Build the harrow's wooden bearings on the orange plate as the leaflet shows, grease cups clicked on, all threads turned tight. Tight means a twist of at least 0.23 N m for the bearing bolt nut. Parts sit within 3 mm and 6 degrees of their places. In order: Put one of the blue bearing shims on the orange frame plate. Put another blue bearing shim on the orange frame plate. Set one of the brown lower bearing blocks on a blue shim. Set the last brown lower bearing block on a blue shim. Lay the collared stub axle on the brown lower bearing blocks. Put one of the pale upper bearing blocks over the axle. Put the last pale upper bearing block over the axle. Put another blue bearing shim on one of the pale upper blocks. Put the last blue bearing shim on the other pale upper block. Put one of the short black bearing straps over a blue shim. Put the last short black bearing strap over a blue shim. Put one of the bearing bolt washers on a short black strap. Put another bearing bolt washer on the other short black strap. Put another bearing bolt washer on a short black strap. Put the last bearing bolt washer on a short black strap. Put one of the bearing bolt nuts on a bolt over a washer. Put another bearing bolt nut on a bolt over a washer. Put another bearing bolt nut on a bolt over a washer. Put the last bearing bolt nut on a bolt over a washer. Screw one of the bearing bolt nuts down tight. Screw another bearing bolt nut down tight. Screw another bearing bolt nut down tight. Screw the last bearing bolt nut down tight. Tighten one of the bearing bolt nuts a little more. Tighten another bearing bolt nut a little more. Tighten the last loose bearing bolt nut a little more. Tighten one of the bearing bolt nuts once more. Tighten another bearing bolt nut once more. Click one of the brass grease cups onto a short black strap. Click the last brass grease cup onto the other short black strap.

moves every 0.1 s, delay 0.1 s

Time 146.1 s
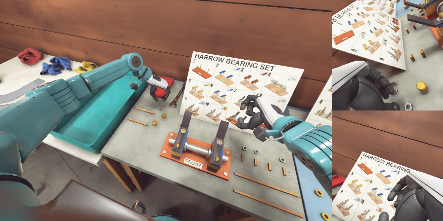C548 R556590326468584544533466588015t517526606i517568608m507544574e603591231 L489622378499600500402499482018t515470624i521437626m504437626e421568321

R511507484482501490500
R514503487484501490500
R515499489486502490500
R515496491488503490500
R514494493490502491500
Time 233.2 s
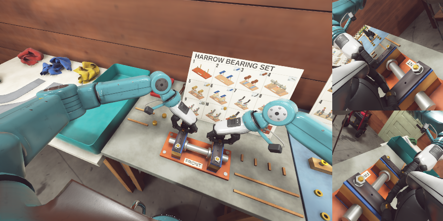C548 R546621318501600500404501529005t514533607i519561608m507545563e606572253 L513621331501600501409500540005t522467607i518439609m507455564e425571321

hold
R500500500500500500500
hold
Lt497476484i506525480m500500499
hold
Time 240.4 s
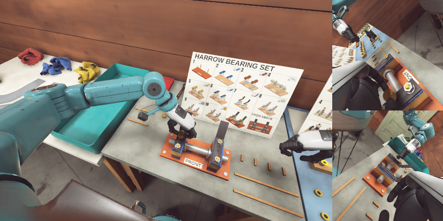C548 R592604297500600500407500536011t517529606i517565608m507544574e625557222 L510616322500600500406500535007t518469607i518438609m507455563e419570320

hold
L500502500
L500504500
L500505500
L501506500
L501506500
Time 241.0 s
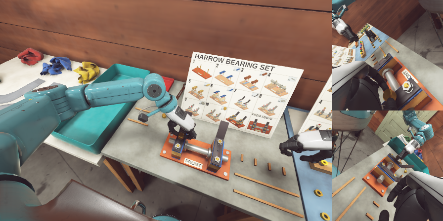C548 R592604297500600500407500536011t517529606i517565608m507544574e625557222 L510617323500600500406500535007t518469607i518438609m507455563e419570319

L500506500
L500506500
L500506500
L500508500
L500511500
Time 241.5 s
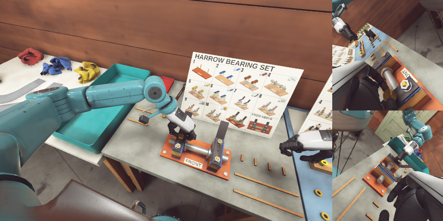C548 R592603297500600500407500536011t517529606i517565608m507544574e626557222 L511619323501600500406501535007t518469607i518438609m507455563e419572319

L500513500
L501500501500500500500
L501500500
hold
hold
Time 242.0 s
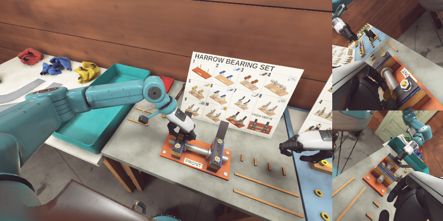C548 R592604297500600500407500536011t517529606i517565608m507544574e625557221 L510619322501600500406501535007t519469607i519438609m507455563e419572319

hold
hold
L501499500
L501498500
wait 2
L501497500t501486493i502514492
Lt500500499i500501500
L501496500t500501500i500499500
L500494501t500502500i500498500
L499486504t500502499i500498499
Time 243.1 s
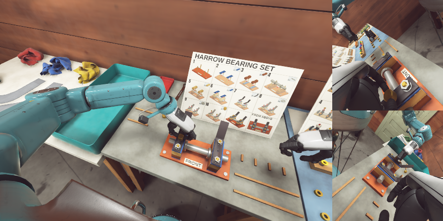C548 R592603297500600500407500536011t517529606i517565608m507544574e625557221 L510619322501600500406501535009t519471608i518438609m507455563e419572319

L496480510500500501500t500503499i500497499
L490482527t499504499i499494499m500501504
L483489544m500500506
L480496552t499501500i499497500m500500506
L480503552m500500506
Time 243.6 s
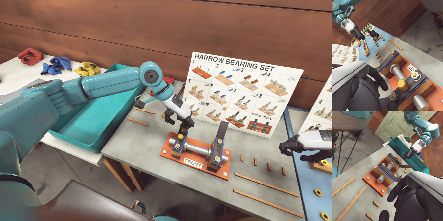C548 R592604297500600500407500536011t517529606i517565608m507544574e625557222 L506611333500600500406500535016t518475607i517432608m507456566e418567321

L482516548m500501505
L484528542
L487533535501499501500i500501499m500500502
L489532529
L492525521
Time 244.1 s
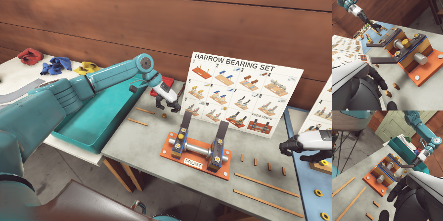C548 R592604297500600500407500536011t517529606i517565608m507544574e625557221 L497620357500600500406500535016t517475607i517431608m507457573e423568322

L495518514
L498509508
L499503503
hold
hold
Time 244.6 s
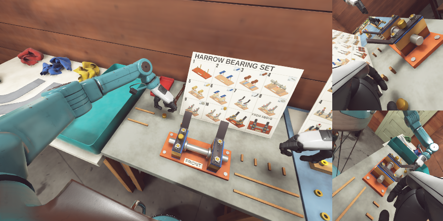C548 R592604297500600500407500536011t517529606i517565608m507544574e625557222 L495628364500600500406500535016t517475607i517432607m507456574e429570322

L499505500
L499511501
L499516501499501500500
L499519501
L499518501
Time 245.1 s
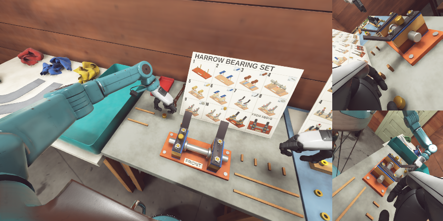C548 R592604297500600500407500536011t517529606i517565608m507544574e625557222 L494632364500600500406500535016t517475607i517432607m507456574e430571322

L500516501
L500512500
L500508500
L500504500
hold
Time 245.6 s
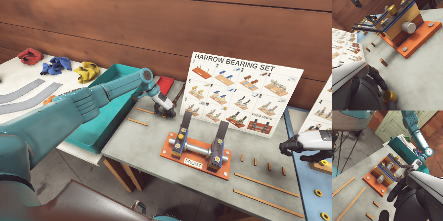C548 R592604297500600500407500536011t517529606i517565608m507544574e625557222 L494640365500600500406500535016t517475607i517432607m507456574e434574321

hold
hold
Lt500497499i500502500
Lt500495499i500505500
Lt500495500
Lt500497500i500505500
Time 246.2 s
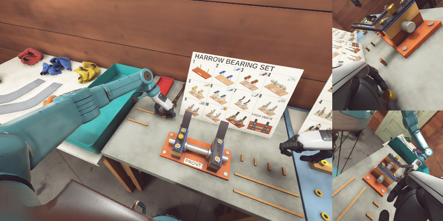C548 R592604297500600500407500536011t517529606i517565608m507544574e625557222 L494640365500600500406500535011t517472606i517435607m507456574e434574321

Lt500498500i500505500
Lt500499498i501504498
Lt501489494i502512493m500500498
Lt502479488i504519487m500500497
Lt503477488i505520487m500500497
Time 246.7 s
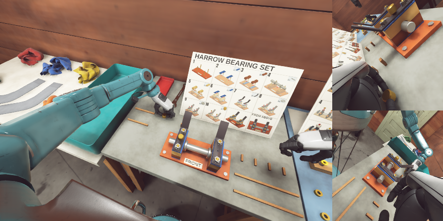C548 R592604297500600500407500536011t517529606i517565608m507544574e625557222 L494640365500600500406500535008t517471606i518438607m507456573e434574321

Lt503475486i505523485m500500497
Lm500500497
Lm500500497
Lm500500497
L500500500
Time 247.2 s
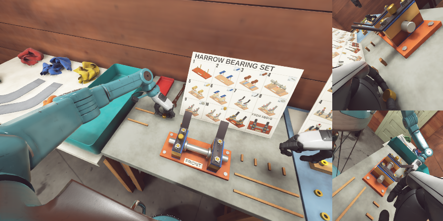C548 R592604297500600500407500536011t517529606i517565608m507544574e625557222 L494640365500600500406500535007t518469607i518438608m507456568e434574321

L500497500m500500497
L500492500e494494502
L500486500i505524484m500500497
L500482500
L500476500
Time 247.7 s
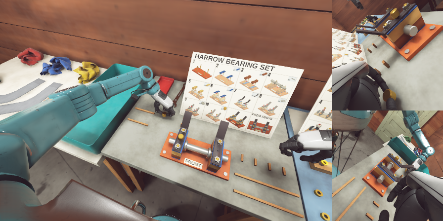C548 R592603297500600500407500536011t517529606i517565608m507544574e625557221 L494637365500600500406500535007t518469607i518438608m507456564e432572321

L502469498m500499499
L510461489
L517457481
L522456475
L525459472e496486504
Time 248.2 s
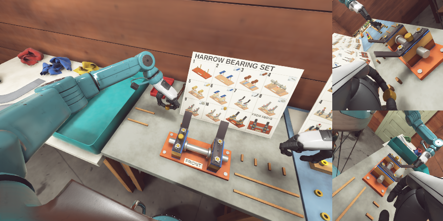C548 R592603297500600500407500536011t517529606i517565608m507544574e625557221 L498619360500600500406500535007t518469607i518438608m507455563e426567323

L528467468e501488504
L532477464
L535491460
L536503460500500499500
L536511459
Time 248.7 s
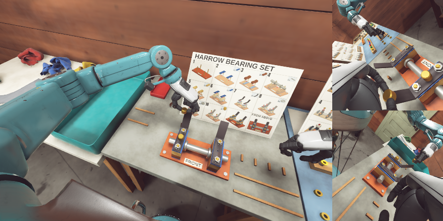C548 R592604297500600500407500536011t517529606i517565608m507544574e625557222 L514604343499600500406499535007t518469607i518438608m507455563e429563325

L536514459
L536514460
L536514461e527508497
L532514464
L527512469
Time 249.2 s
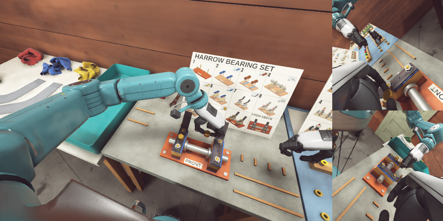C548 R592604297500600500407500536011t517529606i517565608m507544574e625557222 L535612320500600500406500535007t518469607i518438608m507455563e441569323

L521509476
L515505484
L507503492
L502501497
hold
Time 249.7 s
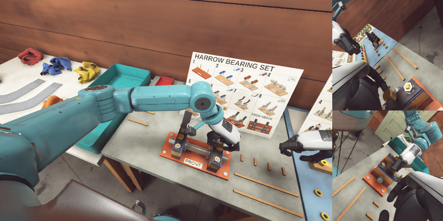C548 R592604297500600500407500536011t517529606i517565608m507544574e625557222 L543616310500600500406500535007t518469607i518438608m507455563e450572321

hold
hold
L500502500
L500505500
L500506500
L500506500
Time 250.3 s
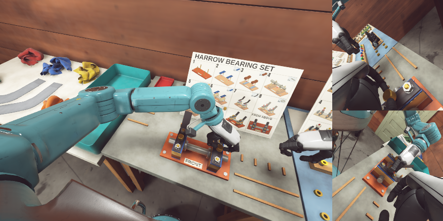C548 R592604297500600500407500536011t517529606i517565608m507544574e625557222 L543617310500600500406500535007t518469607i518438608m507455563e450572321

L500506500
L500506500
L501505500
L501506500
L500509500
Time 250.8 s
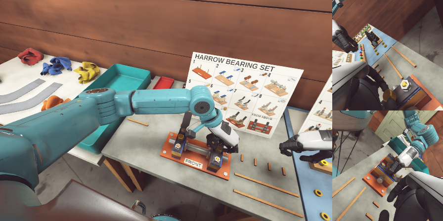C548 R592604297500600500407500536011t517529606i517565608m507544574e626557222 L543619310501600500406500535008t518469607i518438608m507455563e450574321

L500511500
L500513500
L501500501500500500500
L501500500
hold
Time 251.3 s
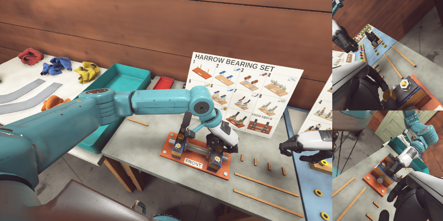C548 R592604297500600500407500536011t517529606i517565608m507544574e626557222 L543619311501600500407501536008t518469607i518438608m507455563e450574321

hold
hold
hold
L501501500500499501500
L501499499
L501498499
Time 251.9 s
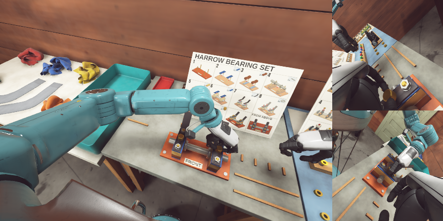C548 R592604297500600500407500536011t517529606i517565608m507544574e626557222 L543619310501600500406500535008t518469607i518438608m507455563e450574320

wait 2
L501497500t502480489i504519488
Lt500493497i501507497
L501496500t500501500i500499500
L501494500t500502500
L499485500t500502500i500498500
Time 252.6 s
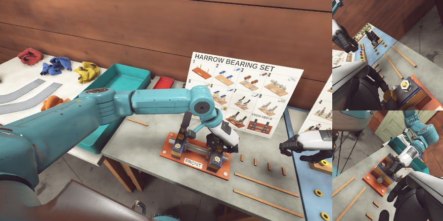C548 R592604297500600500407500536011t517529606i517565608m507544574e625557221 L543618310500600500406500535009t518471608i518438609m507455563e450574320

L494476502t500502500i500497500
L477475508t499506500i499493499m500501504
L460479515t498510499i498489499m500501506
L450483518t499508499i499491499m500500507
L448487519t499504499m499500506
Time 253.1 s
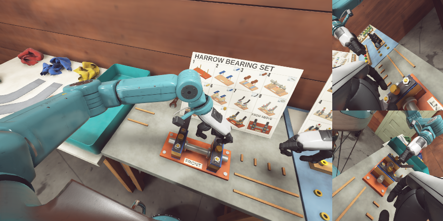C548 R592604297500600500407500536011t517529606i517565608m507544574e625557222 L532607314501600501406500535021t517479607i517429608m507456567e442569323

L448489519m499500505
L448490519m500500504
L447491519e453486491
L447493519e454485488
L447494520
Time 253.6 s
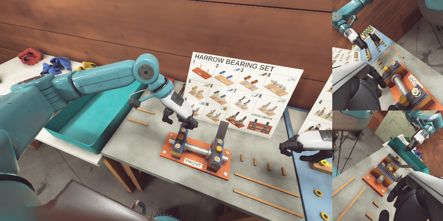C548 R592604297500600500407500536011t517529606i517565608m507544574e625557222 L504601324501600501406500535025t516481607i517425608m506456574e416564321

L448495519499501501500
L452495518
L459495515
L469497511
L479498508500500500500
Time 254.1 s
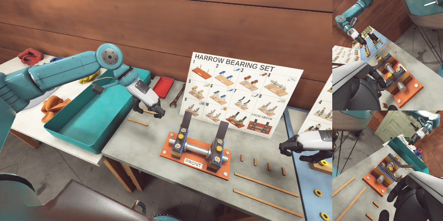C548 R592604297500600500407500536011t517529606i517565608m507544574e625557222 L479598333500600500406500535025t516481607i517425608m507456574e396558313

L489499505
hold
hold
hold
hold
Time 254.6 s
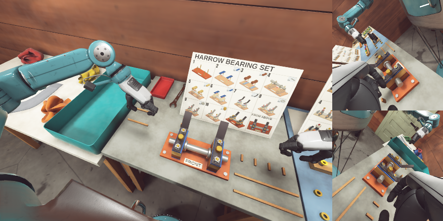C548 R592604297500600500407500536011t517529606i517565608m507544574e625557222 L475598335501600500406500535025t516481607i517425608m507456574e393556310

hold
hold
hold
hold
hold
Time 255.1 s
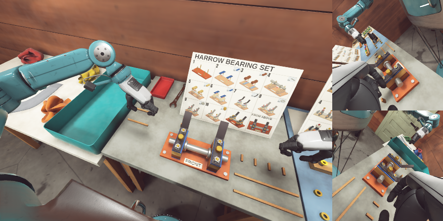C548 R592604297500600500407500536011t517529606i517565608m507544574e625557222 L475598335500600500406500535025t516481607i517425608m507456574e393556310

hold
hold
hold
hold
hold
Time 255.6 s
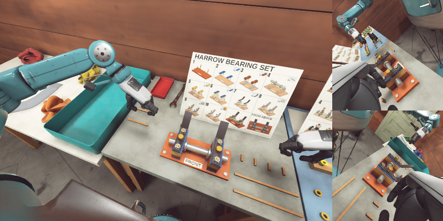C548 R592604297500600500407500536011t517529606i517565608m507544574e625557222 L475598335500600500406500535025t516481607i517425608m507456574e393556310

done
